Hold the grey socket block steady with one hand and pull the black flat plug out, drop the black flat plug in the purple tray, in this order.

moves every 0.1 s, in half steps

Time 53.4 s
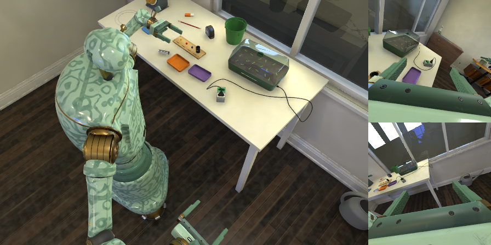C557 R509725299566529570569514429110e414744284 L478733526582518446451473417110e377750516

hold
R502504515500498500500 L507500496501500501500
R506512538497496500500 L519502491503498506500
R511520568494492500500 L533506482507496510500
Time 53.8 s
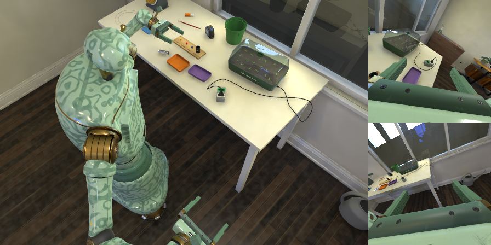C557 R509727305564530571571513430110e414745285 L481734524582521447453474416110e378749517

R514526590493490502500 L544508473510496512500
R516530603493488502500 L548508469509496514500
R515532607492486500500e523520513 L550510467509494514500
R515532607492486500500 L547510464510494515500
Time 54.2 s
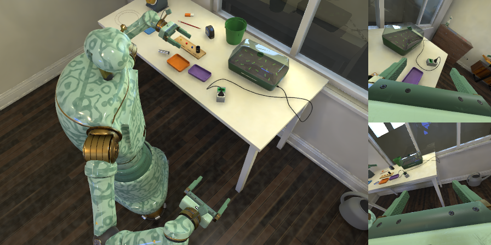C557 R513733327557535574577510437110e417748287 L491736517581533452458475413110e382746523

R515532607493488499500 L545510463510494515500
R514532606494488500500 L544510462510494515500
R514532606494486500469 L542510458512494514460
R516532606493486502500e553518522 L541510456512494514460
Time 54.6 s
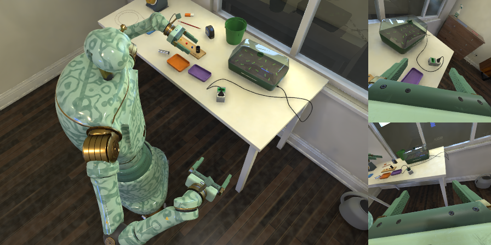C557 R516740350549538578583507444095e425751289 L501739509578546458464479409089e389740532

R516534606492486500500e556522531 L537510455510494515460
R516534606493488499500e558522535 L535512454510494515460
R515532604494488500500e559522539 L532512454509496514500
R514532606494486500500e561522546 L531514452509496514500
